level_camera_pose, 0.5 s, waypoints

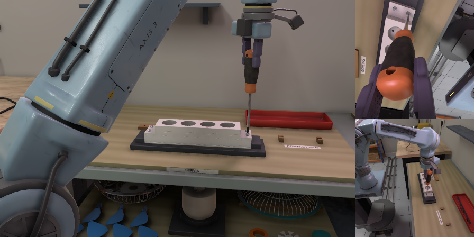R 175 124 776, 0 100 0, 37 0 -93, 31. Base. Camera 367, 0 32 95, 100 1 0
R544531444500600500537500407031 B500500500

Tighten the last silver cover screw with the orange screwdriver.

R543532444500600500528500404000
